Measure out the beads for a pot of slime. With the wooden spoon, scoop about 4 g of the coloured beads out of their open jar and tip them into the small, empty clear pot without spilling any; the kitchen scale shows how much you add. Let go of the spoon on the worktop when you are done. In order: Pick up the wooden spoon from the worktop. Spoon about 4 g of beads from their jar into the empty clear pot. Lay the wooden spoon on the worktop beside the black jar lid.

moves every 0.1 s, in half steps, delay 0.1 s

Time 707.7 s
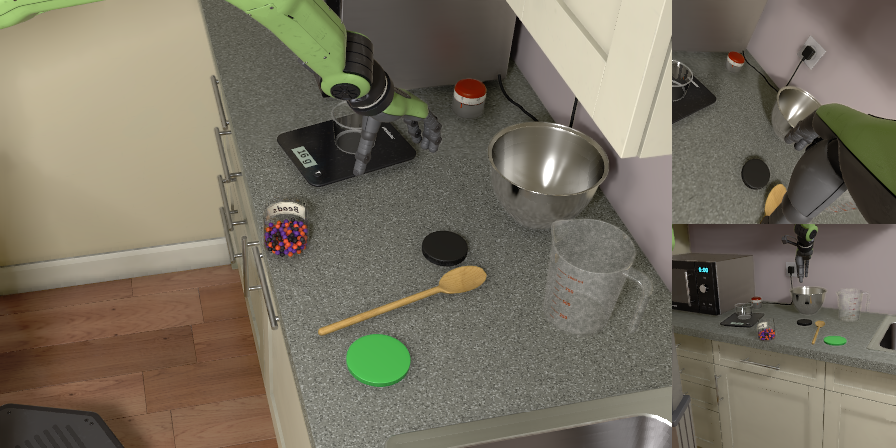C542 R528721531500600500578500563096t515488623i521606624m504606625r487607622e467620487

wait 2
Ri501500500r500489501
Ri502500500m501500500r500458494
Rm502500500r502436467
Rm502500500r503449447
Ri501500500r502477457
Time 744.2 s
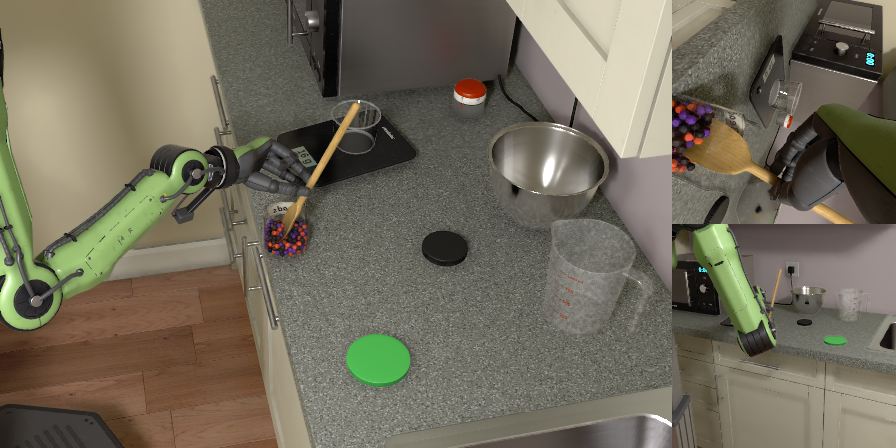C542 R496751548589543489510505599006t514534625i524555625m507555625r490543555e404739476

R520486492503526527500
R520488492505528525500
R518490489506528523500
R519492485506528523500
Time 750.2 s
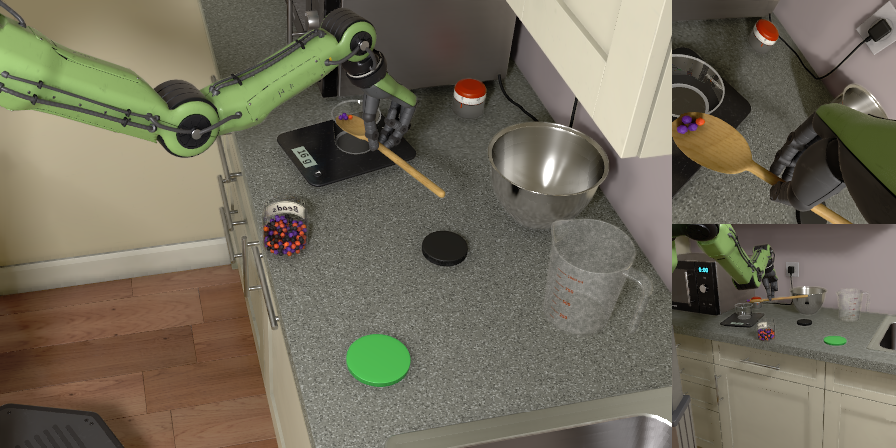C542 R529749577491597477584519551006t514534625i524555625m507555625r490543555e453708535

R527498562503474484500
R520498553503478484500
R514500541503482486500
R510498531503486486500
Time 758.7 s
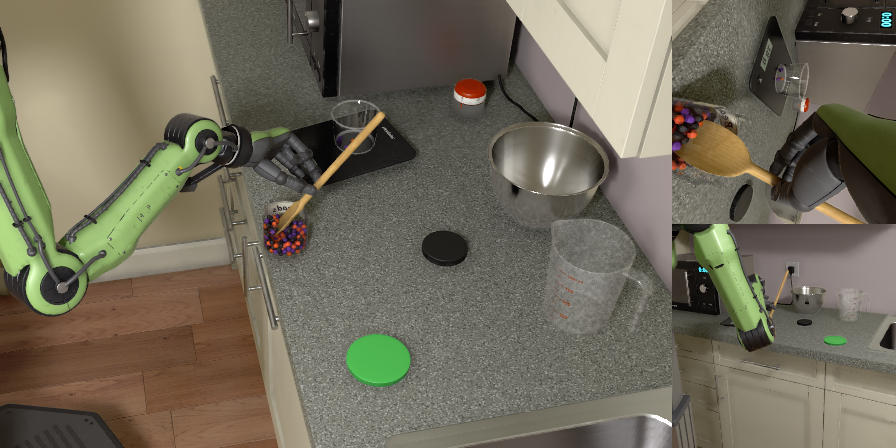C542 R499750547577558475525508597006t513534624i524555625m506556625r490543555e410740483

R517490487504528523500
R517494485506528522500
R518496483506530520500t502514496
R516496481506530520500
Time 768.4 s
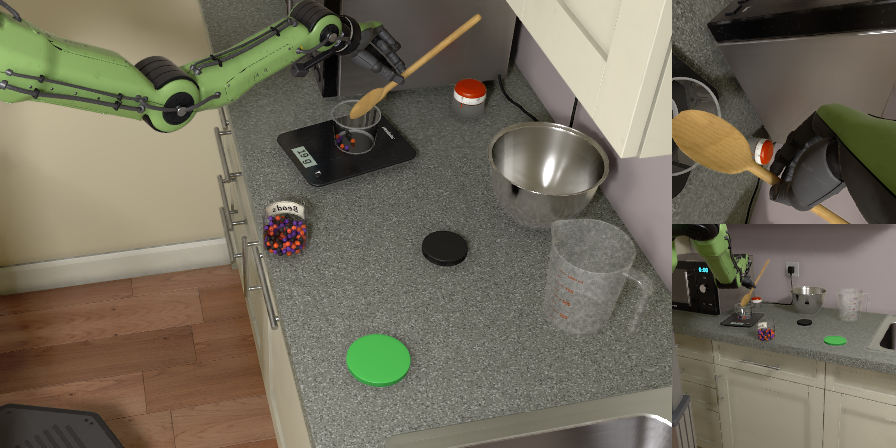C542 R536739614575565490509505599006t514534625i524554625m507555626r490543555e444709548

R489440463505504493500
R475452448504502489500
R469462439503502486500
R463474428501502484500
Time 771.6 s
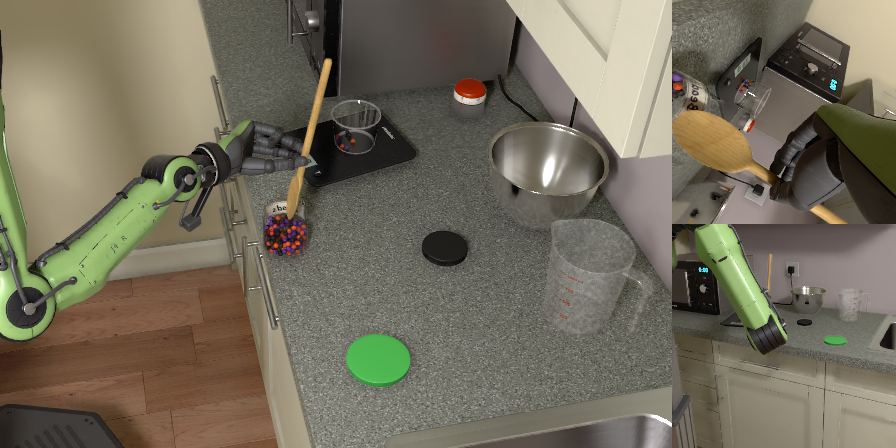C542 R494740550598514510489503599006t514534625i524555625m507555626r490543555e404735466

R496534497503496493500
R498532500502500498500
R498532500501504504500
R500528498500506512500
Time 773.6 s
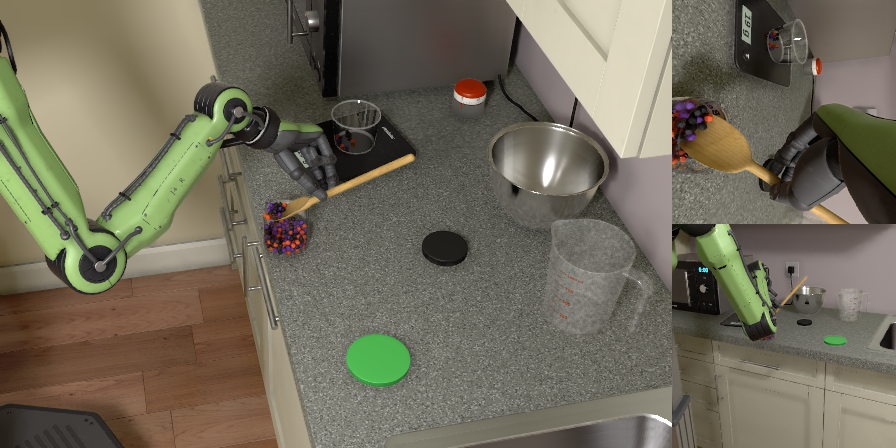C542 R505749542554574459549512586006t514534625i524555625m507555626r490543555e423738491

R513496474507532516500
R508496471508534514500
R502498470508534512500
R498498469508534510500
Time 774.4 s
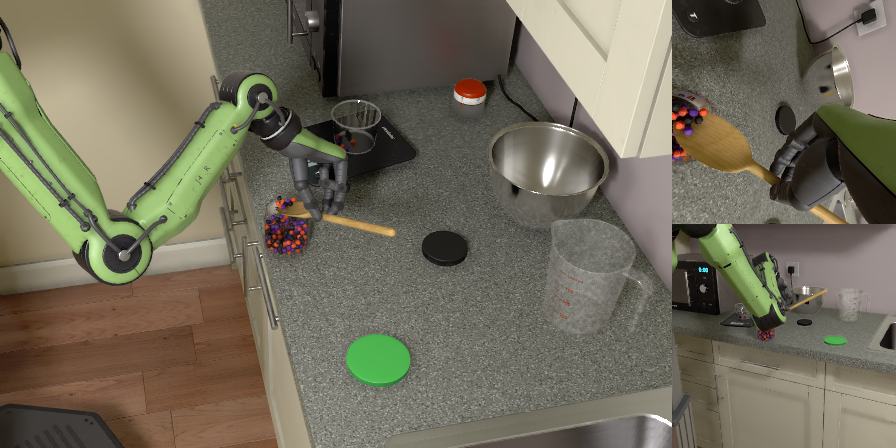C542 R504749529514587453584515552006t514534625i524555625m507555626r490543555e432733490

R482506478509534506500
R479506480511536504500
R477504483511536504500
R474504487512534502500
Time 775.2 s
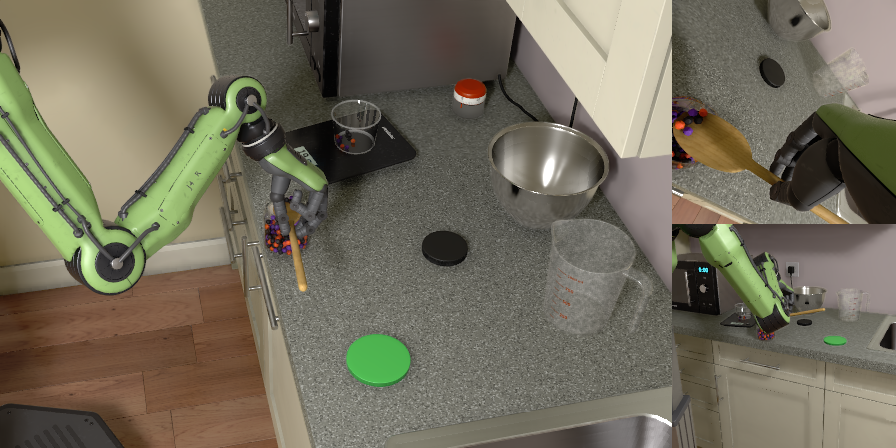C542 R492752523489594469599513505006t514534625i524555625m507555626r490543555e431732485

R474508499515534495500
R475508501517532495500
R475508503517532497500
R477508506515528497500
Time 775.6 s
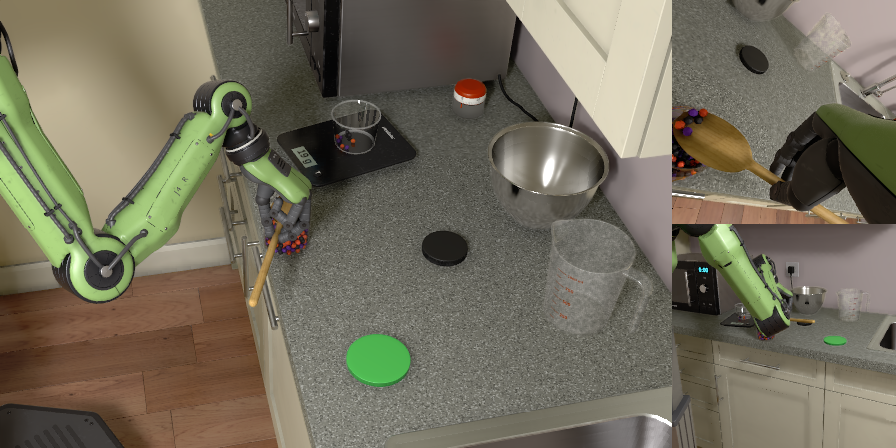C542 R487754523486598485598511481006t514534625i524555625m507555626r490543555e427733482

R480508506513522496500
R485506503511516498500
R491504502506510499500
R495502503504506499500
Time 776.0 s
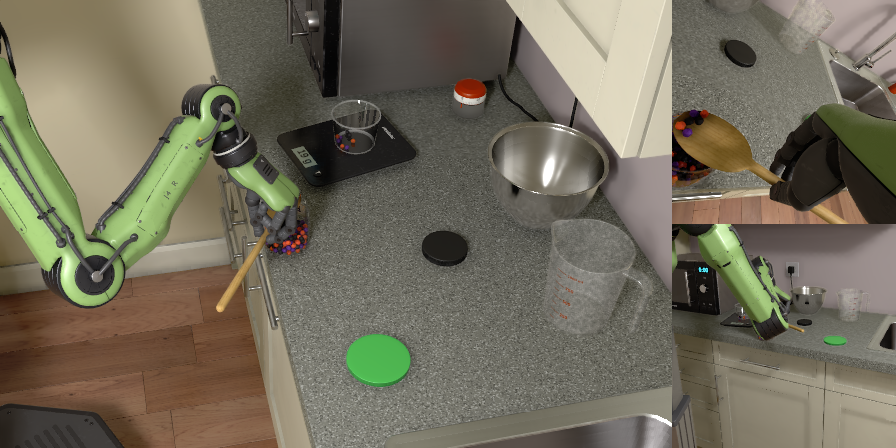C542 R483755524487599496594511467006t514534625i524555625m507555626r490543555e424735481

hold
R500500500500500500500
hold
hold
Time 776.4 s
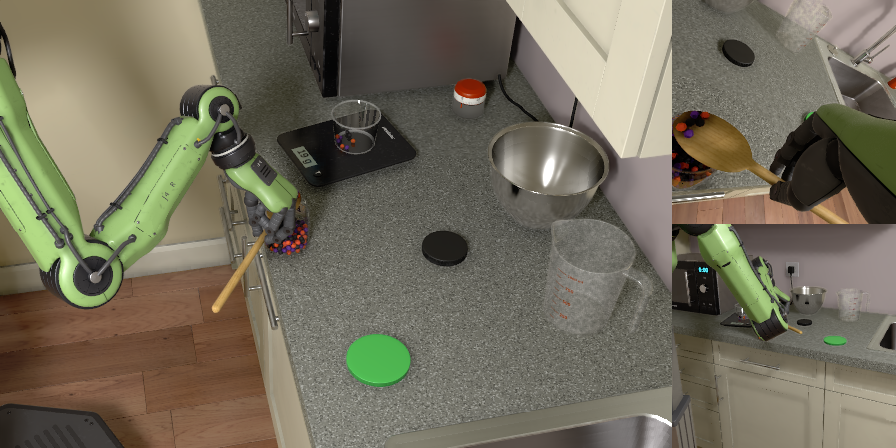C542 R482755525487599497593511466006t514534625i524555625m507555626r490543555e423735481

hold
hold
hold
R502496500498496500500
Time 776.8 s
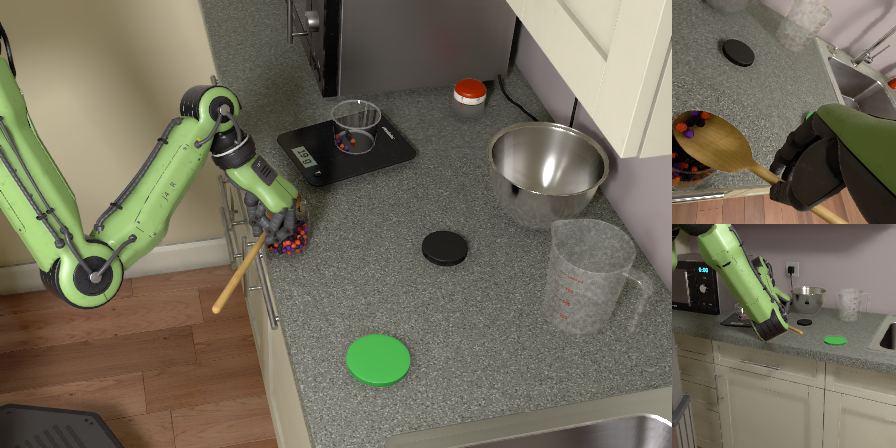C542 R483755525487599497593511466006t514534625i524555625m507555626r490543555e423735481

R506492499496490501500
R510490500491486502500
R515490499489480504500
R517488497485476503500
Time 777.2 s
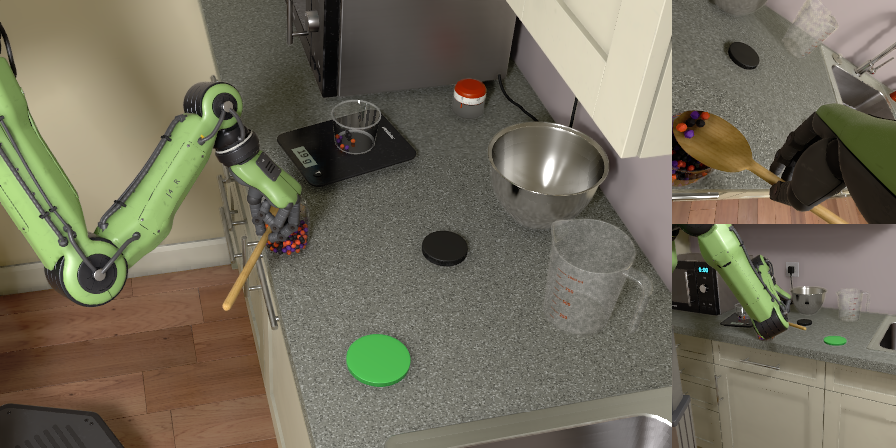C542 R484754524486599491596511473006t514534625i524555625m507555626r490543555e425734482

R519486498485472505500
R520488500485470505500
R522490504485470505500
R524494505485470505500
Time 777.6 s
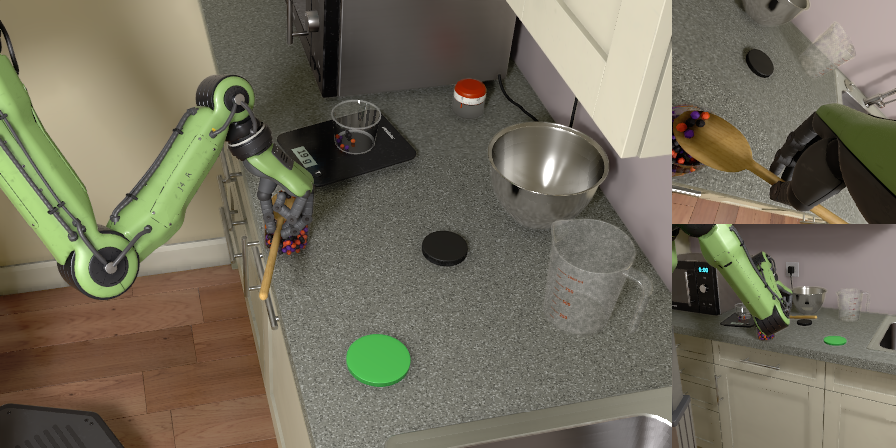C542 R489751523486596477599513493006t514534625i524555625m507555626r490543555e429733484

R527494507487470504500t500514496i499495498
R527494509487470502500
R526494511487468502500
R524494511488468500500
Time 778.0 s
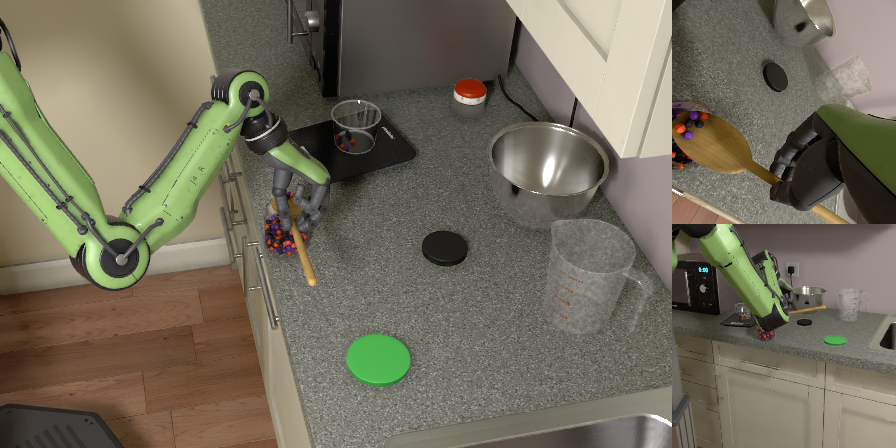C542 R495750525490593464598516515006t514534625i524555625m507555626r490543555e432732487

R522494512490468498500
R520494514490468498500
R519494516491468496500
R519494518491468494500
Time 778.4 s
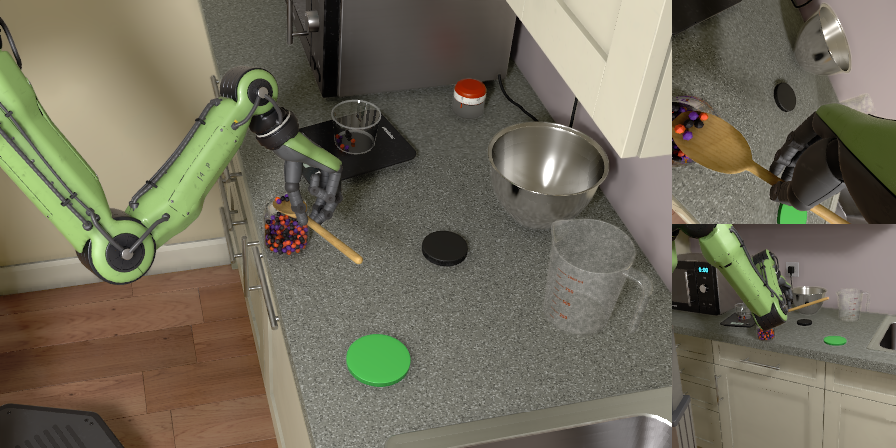C542 R500748527501589455591517537006t514534625i524555625m507555626r490543555e433732490

R517494520491468494500
R514494521491468494500
R512494521491468492500
R510494520491470492500
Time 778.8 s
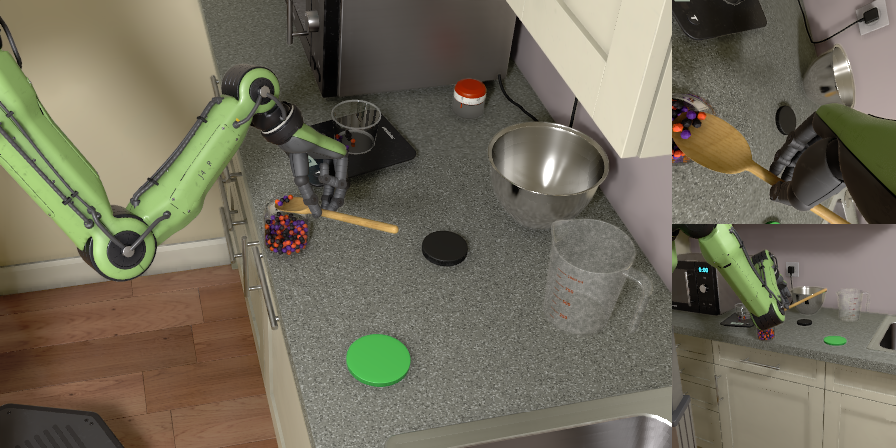C542 R504747531517586451581517557006t514534625i524555625m507555626r490543555e433732492

R506492522491470492500
R504492521491474492500
R503494517493478493500
R502496513495484493500
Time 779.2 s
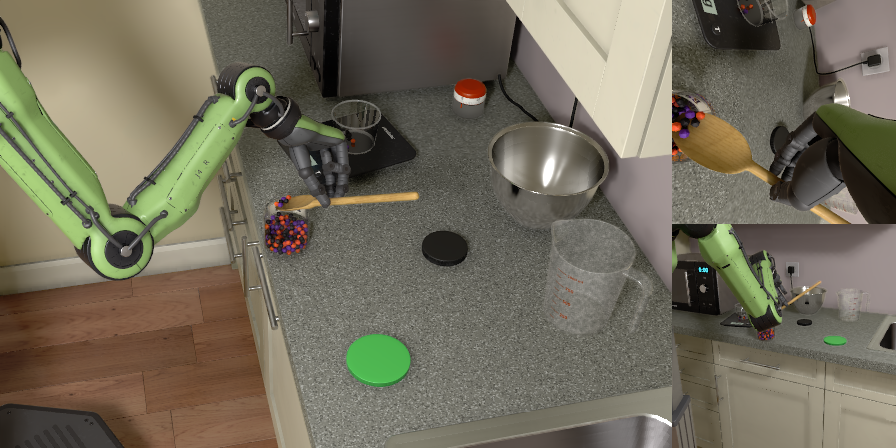C542 R507745535532581451568516571006t514534625i524555625m507555626r490543555e432733494

R500498508497490495500
R499498506
hold
R500498502500500500500
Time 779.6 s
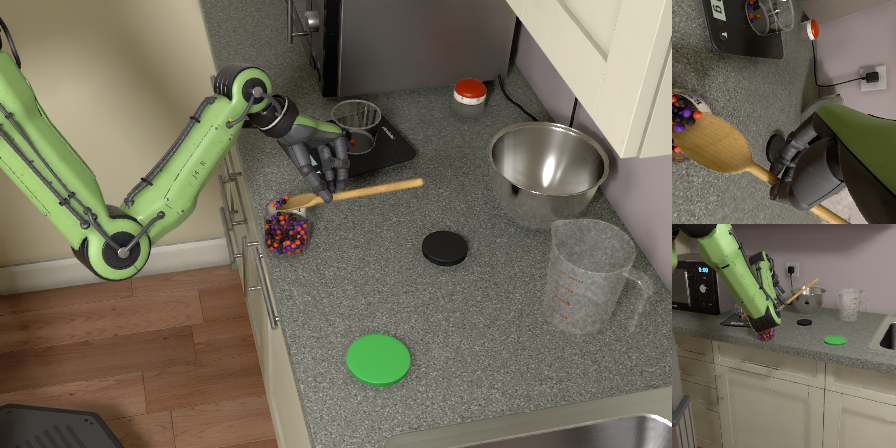C542 R507745537538579452563516576006t514534625i524555625m507555626r490543555e431734494

hold
hold
hold
hold
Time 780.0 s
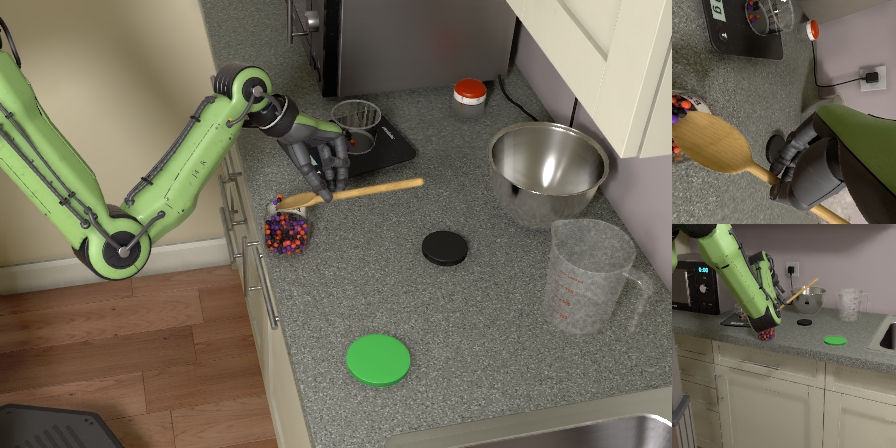C542 R507745537538579452563516576006t514534625i524555625m507555626r490543555e431734494

hold
hold
hold
hold
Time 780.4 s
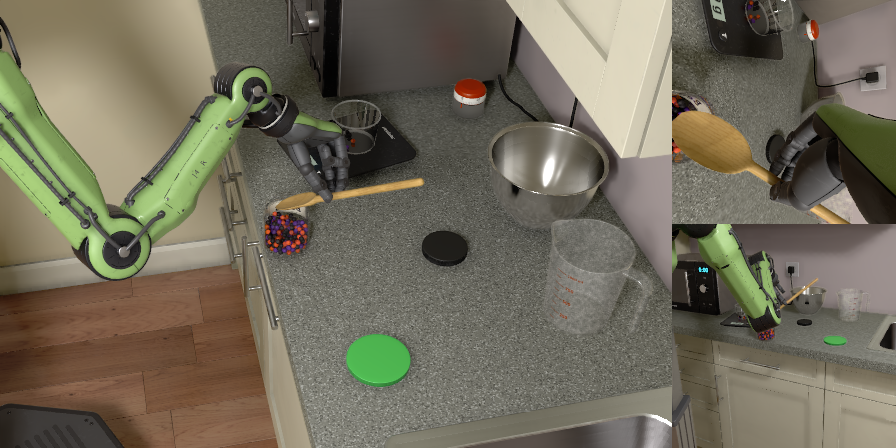C542 R507745537538579452563516576006t514534625i524555625m507555626r490543555e431734494

hold
R497498504498494498500
R496496509497488495500
R495496513496484491500
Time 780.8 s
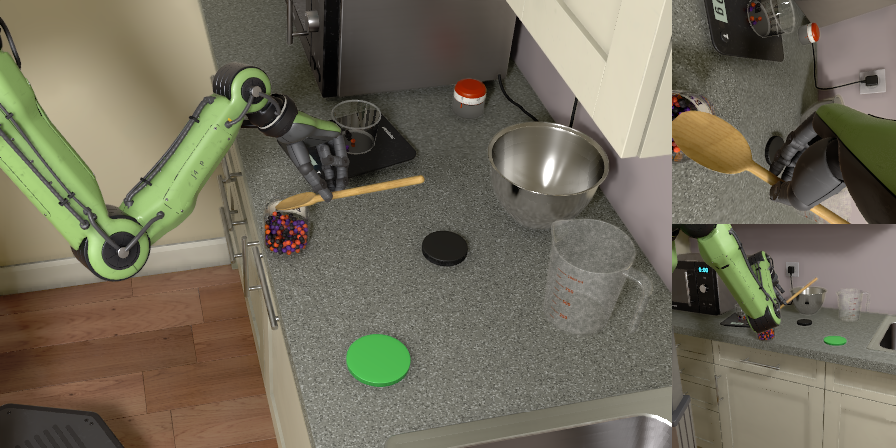C542 R507745538540578452561516577006t514534625i524555625m507555626r490543555e431734494

R495494515496480489500
R492494519494476487500
R492492523493472482500
R492490523494470480500
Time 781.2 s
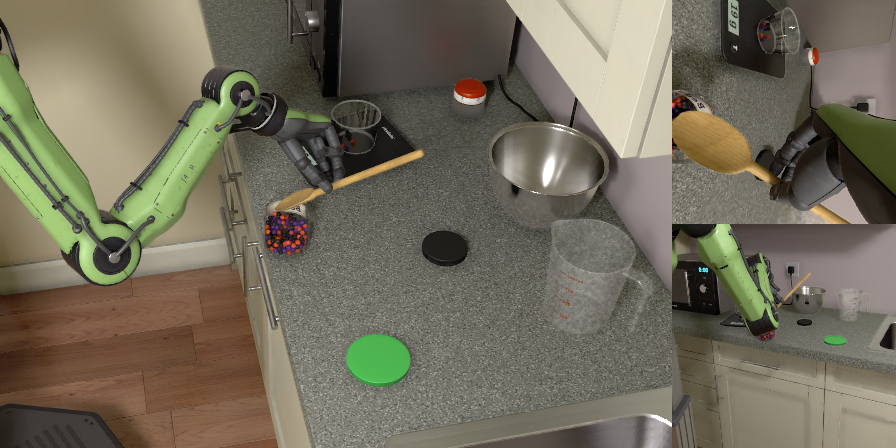C542 R506743542555572457549514586006t514534625i524555625m507555626r490543555e427736493

R490490520492472478500
R488492518494472477500
R486492518496474477500
R483494515497474475500
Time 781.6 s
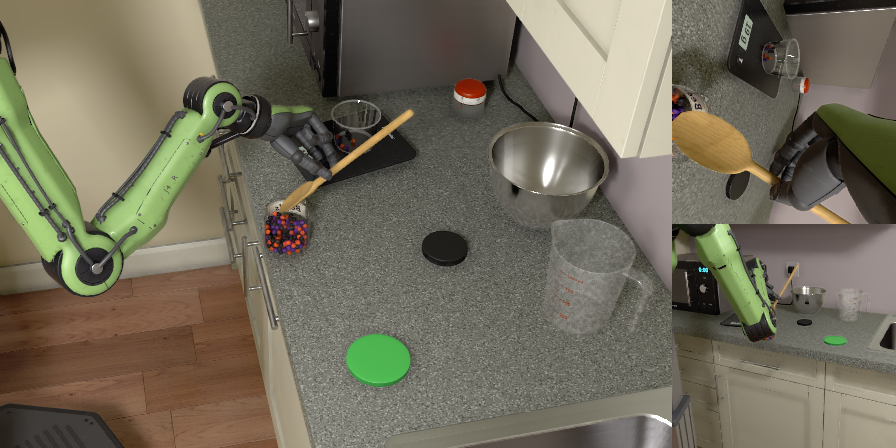C542 R505741546574559468532512594006t514534625i524555625m507555626r490543555e421738490

R479494512499474473500
R476494510501476474500
R475496505501476474500t502514495i499496499
R473498503501476472500
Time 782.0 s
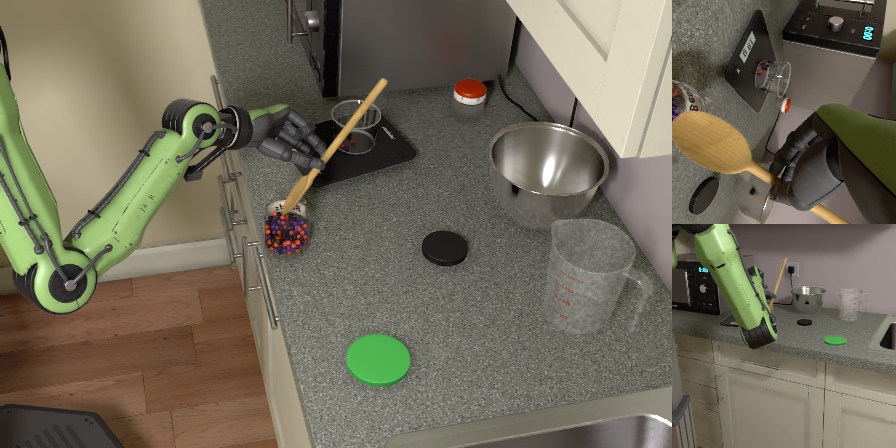C542 R501738550589543483515507599006t514534625i524555625m507555626r490543555e414739483

R473500503501476472500
R475506503501476474500
R477510502501476474500
R482516501504480478500
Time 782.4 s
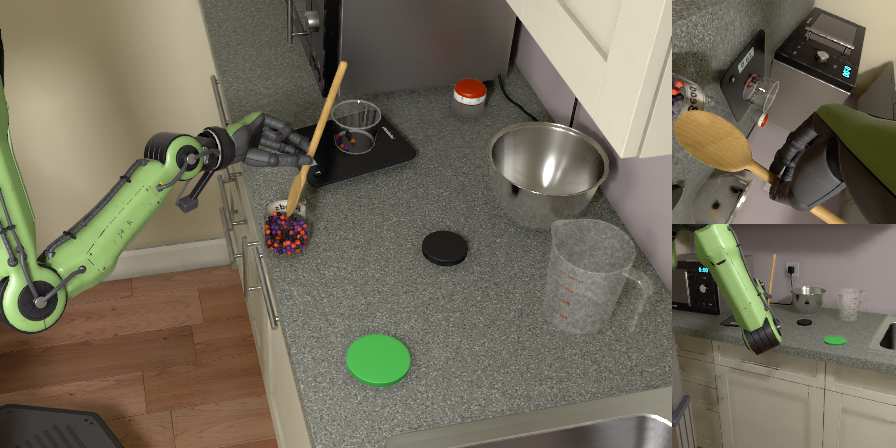C542 R495738551597523501498505600006t515534625i524555626m507555626r490543555e406738472

R485522501505486483500
R492528500504490489500
R496530497503496494500
R499534496
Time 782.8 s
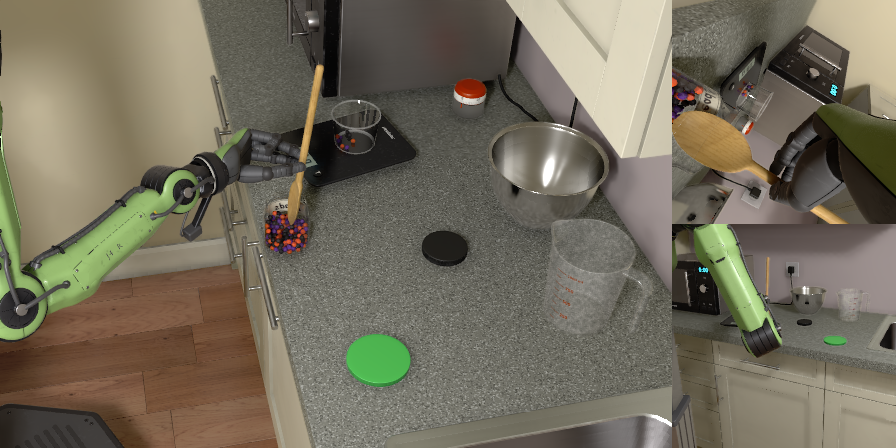C542 R493743551599512511489503599006t514534625i524555626m507555626r490543555e401736468

R500534498500502502500
R502528500498506508500
R502520500497508514500t500514496i499495498
R502514500496512522500
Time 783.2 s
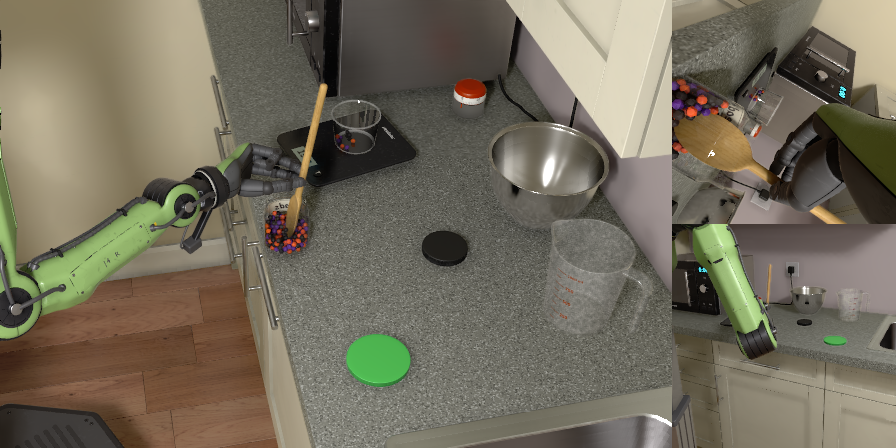C542 R493750551598515508491503600006t514534625i524555626m507555626r490543555e398738470

R506508501495516527500
R512502500494518529500
R516496501492520529500
R520488500494522529500
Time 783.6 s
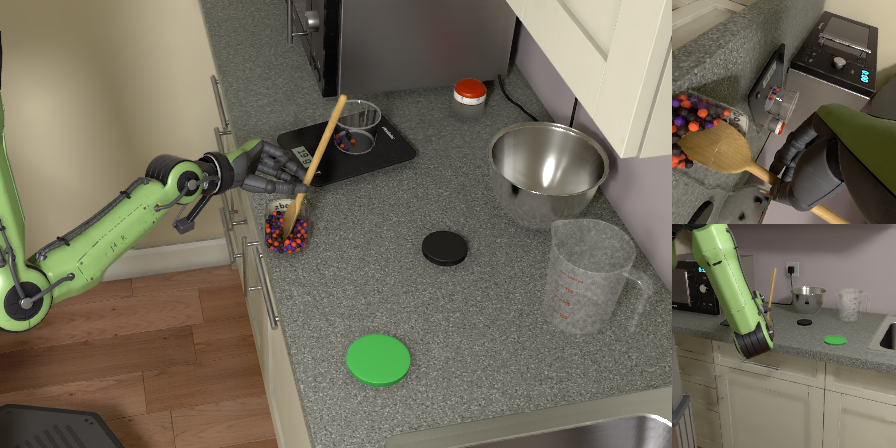C542 R495752550594535495503506600006t514534625i524555625m507554625r490543555e400740475

R520484500497524528500
R521484498499524526500
R519484496499524524500
R513490496501514515500
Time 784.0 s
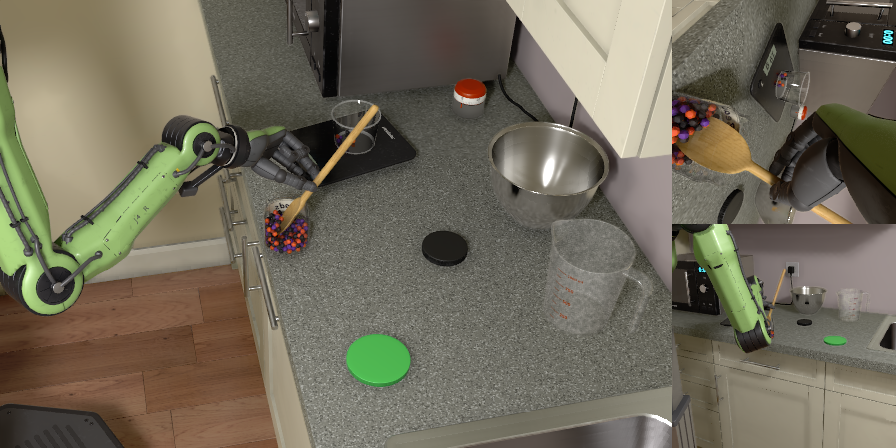C542 R499750549582553478519511598006t514534625i524555625m507555625r490543555e409741484

R504496499501506504500
hold
hold
hold
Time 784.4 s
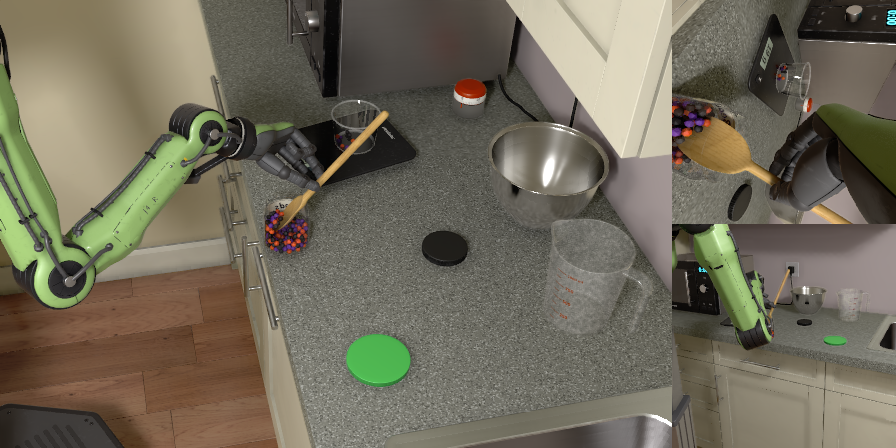C542 R500749549579557475523511597006t514534625i524555625m507554625r490543555e412741487

R509496496500510510500
R518494491502522521500
R520494490504528523500
R519494485504528523500
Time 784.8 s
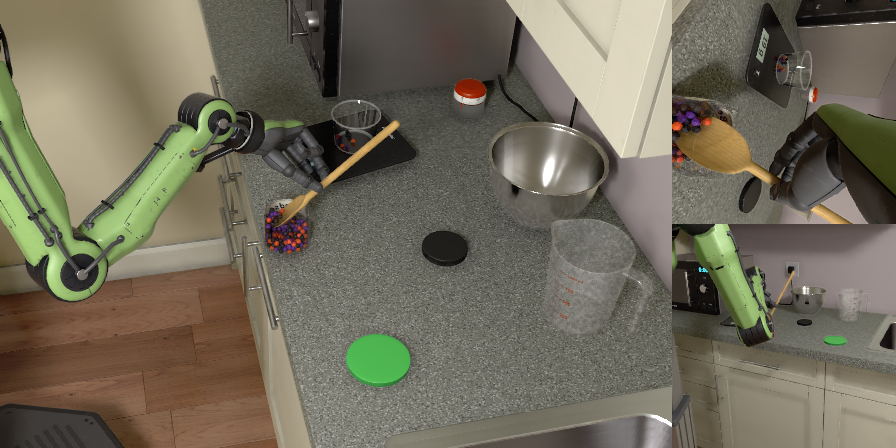C542 R502749547570564468532513594006t514534625i524555625m507554625r490543555e416740490

R518494481504530521500
R516496479506530520500
R514496478507532518500
R513496476507532516500
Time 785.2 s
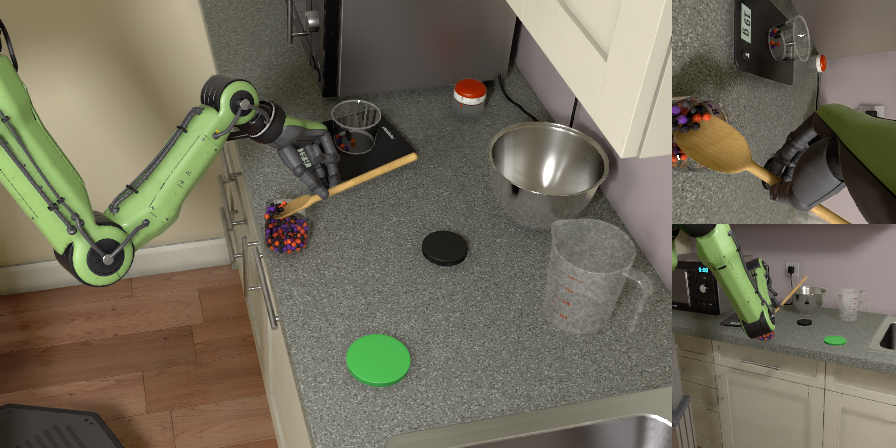C542 R505748542550575457550516585006t514534625i524555625m507555625r490543555e425737495

R509498475508532514500
R505498473508532514500
R502498470508534512500
R499498471508534510500
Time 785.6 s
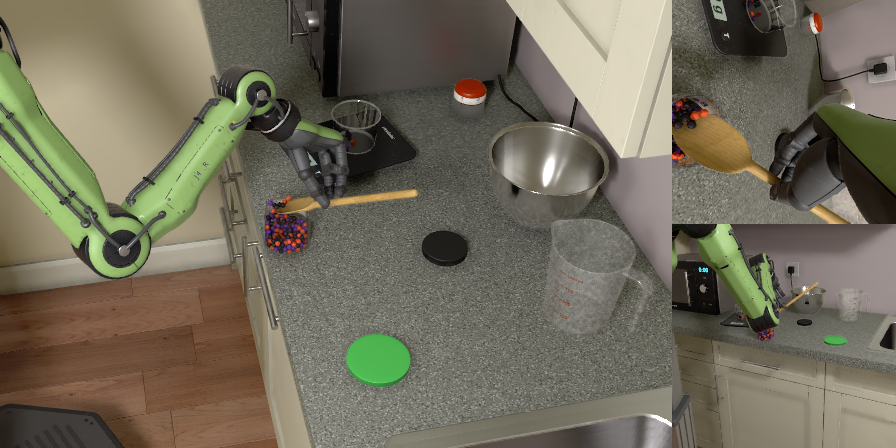C542 R506748537530582451568518571006t514534625i524555625m507555625r490543555e431734495

R495502473509534508500
R491502472509534506500
R487502473509534506500
R482502476509534508500
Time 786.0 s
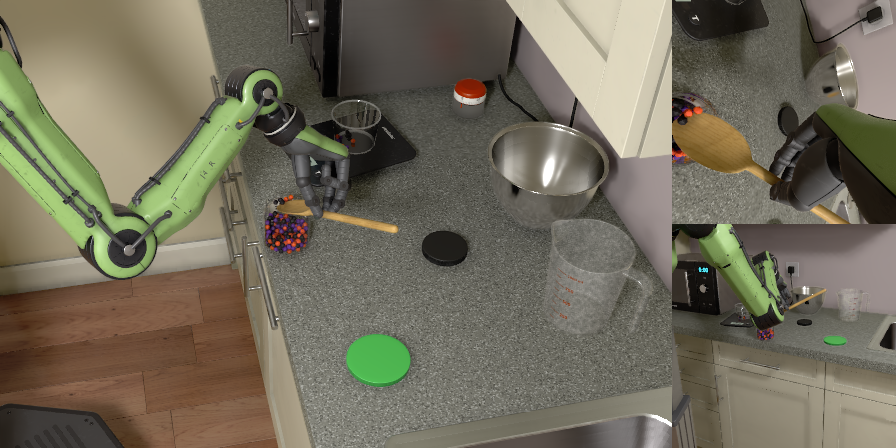C542 R504749531512587452584517552006t514534625i524555625m507555625r490543555e433732493

R482504478509534506500
R481506480509534504500
R479506484509534504500
R476504485509534504500
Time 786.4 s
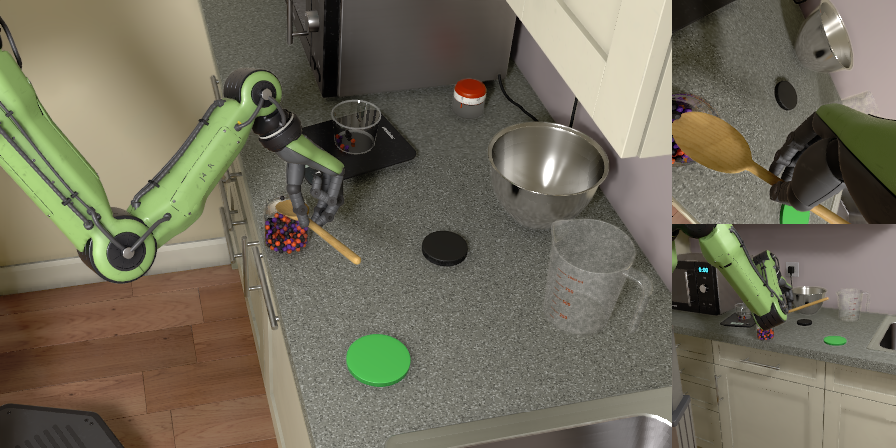C542 R499750526496590457594518530006t514534625i524555625m507555625r490543555e434732490

R474502487510534502500
R472504488510534500500
R469504490513534496500
R471504492513534494500
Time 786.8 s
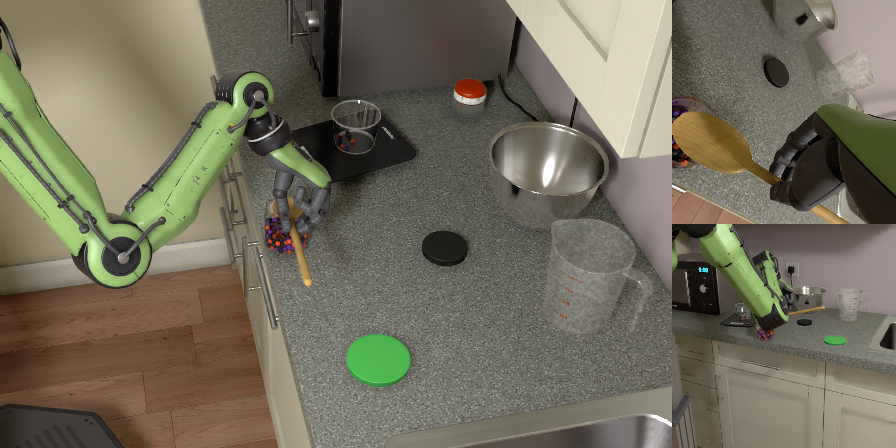C542 R493751524486593468598517506006t514534625i524555625m507555625r490543555e432732488

R474504497516532493500
R477506502516530493500
R477508504518530493500
R477508506518528491500
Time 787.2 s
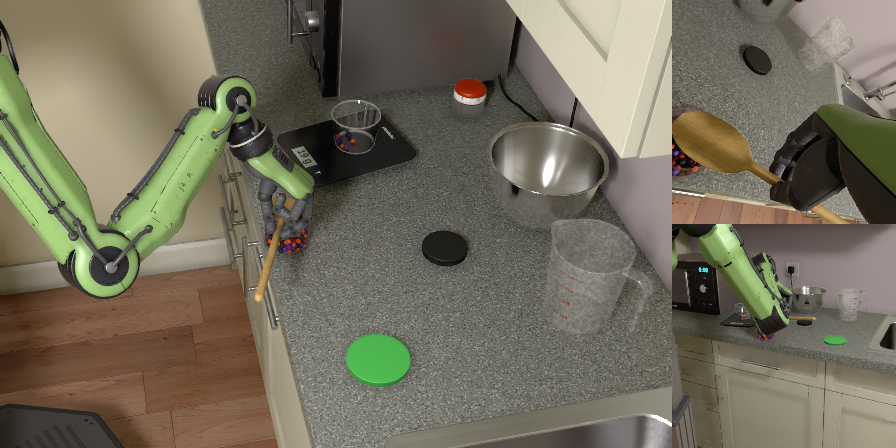C542 R487753524485597483598512483006t514534625i524555625m507555625r490543555e429733484

R479508504516524493500
R481506504513522496500
R485506503511516498500
R489504502507510497500
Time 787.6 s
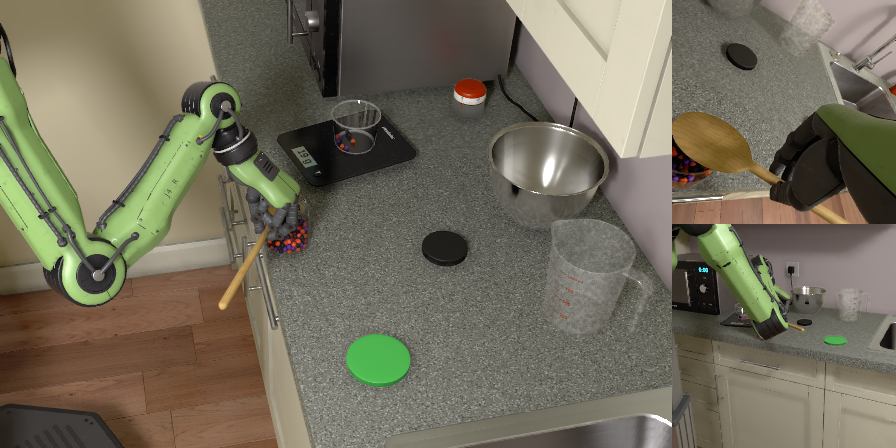C542 R483754525487599497594511467006t514534625i524555625m507555625r490543555e424735482

R494502501
hold
R500500500500500500500
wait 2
R504496501498496502500
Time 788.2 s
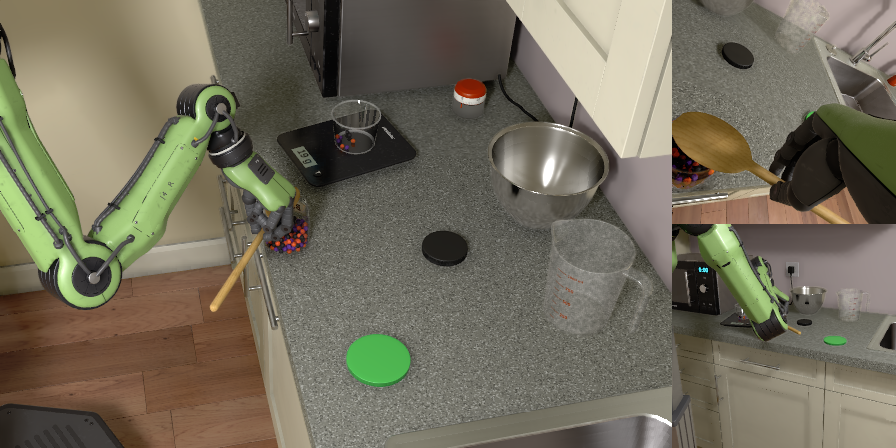C542 R482755526488599500593511465006t514534625i524555625m507555625r490543555e423735481

R510494500494490501500
R516492501491484502500
R520490500487480504500
R523488498485474505500
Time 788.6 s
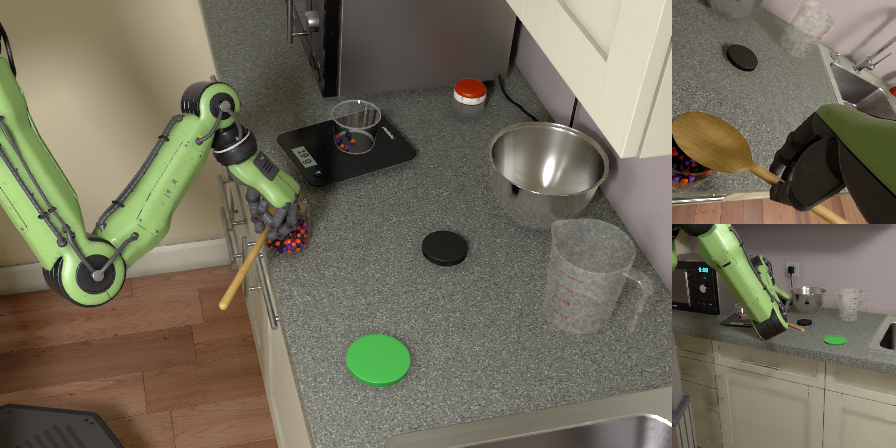C542 R484754525487599495595511471006t514534625i524555625m507555625r490543555e425735482

R523488498482470507500
R520490500482470509500
R520492500482470509500
R522492504485468505500
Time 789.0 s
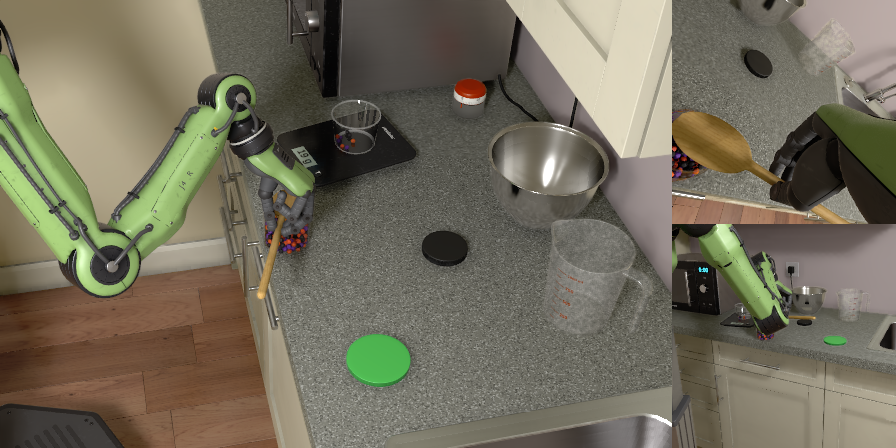C542 R489751524485597479599513490006t514534625i524555625m507555625r490543555e429733485

R525492507487466504500
R526492511487466502500
R528494514488466500500
R528494516488464498500
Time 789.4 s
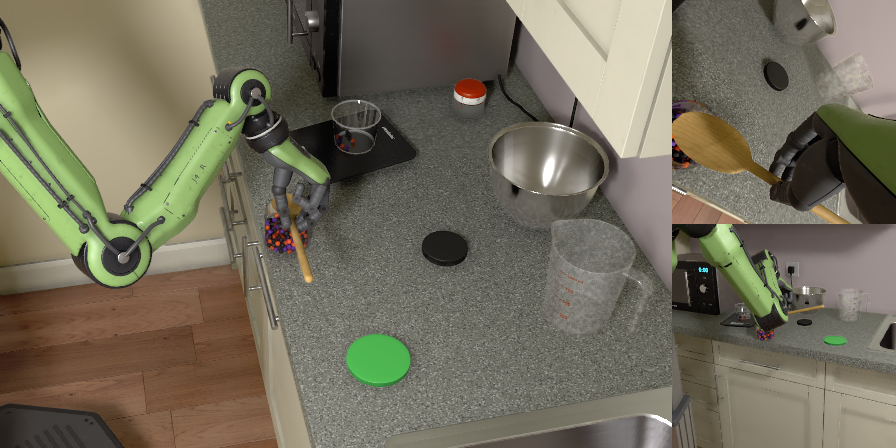C542 R494750525489593465598517513006t514534625i524555625m507555625r490543555e433732489

R527492517489464496500
R523492517491466496500
R519494518491466494500
R515496519489466494500
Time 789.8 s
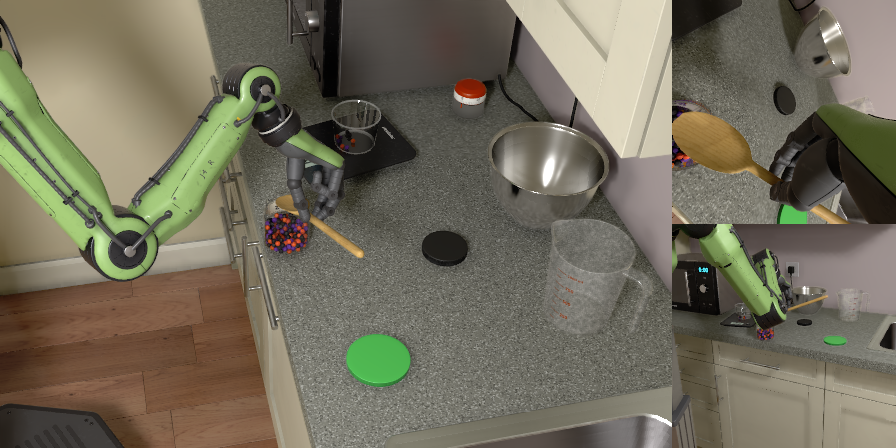C542 R501748528501590456591517537006t514534625i524555625m507555625r490543555e434732492

R511496518489466492500
R508494522492466490500
R504494523492466490500
R501494525490466490500
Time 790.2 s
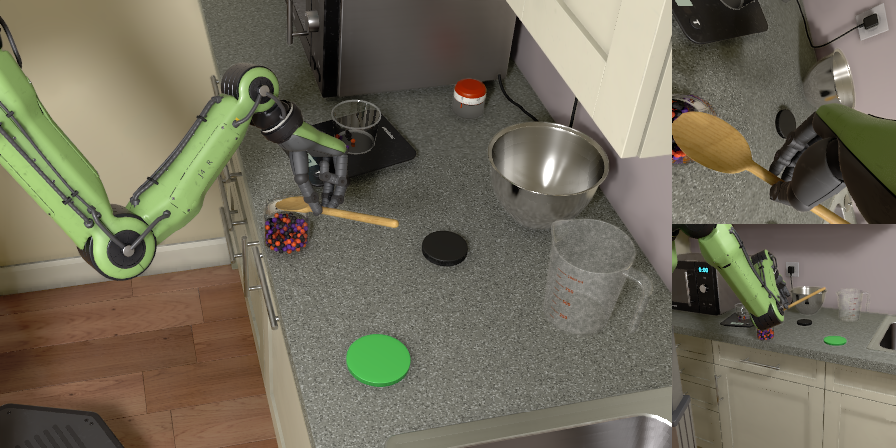C542 R504747532519586452579516559006t514534625i524555625m507555625r490543555e433733493

R501494527492466488500
R499492526492468486500
R499490524493468484500
R499488524493470482500
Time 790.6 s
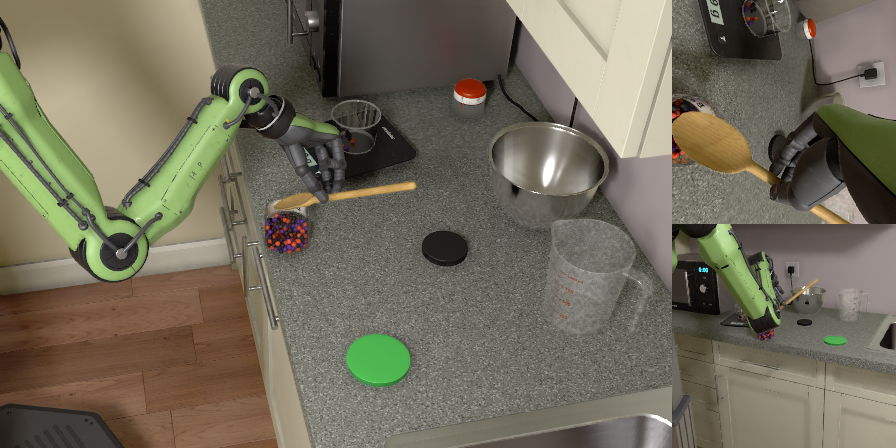C542 R506745538539580453563514576006t514534625i524555625m507555625r490543555e430735494

R500486522494470480500
R500486520492470478500
R497486518492472478500
R493488517494472477500
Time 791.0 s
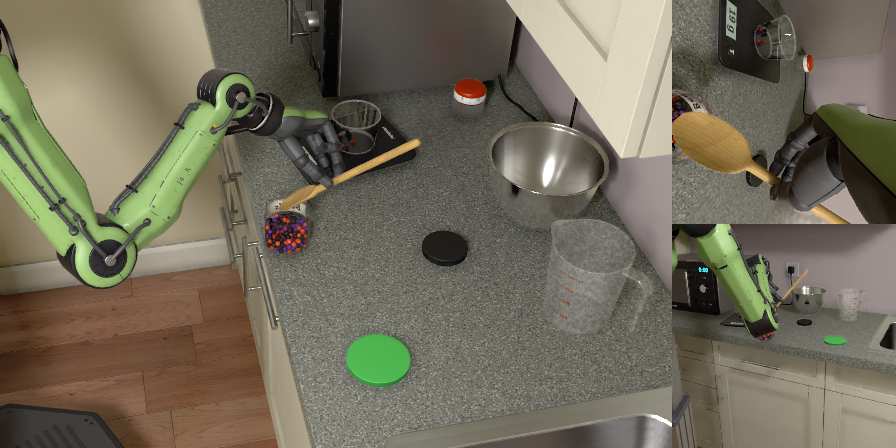C542 R507742543560570460546511588006t514534625i524555625m507555625r490543555e426736492

R487490516494474477500
R483492515494474477500
R477494514495474475500
R473496513495474475500
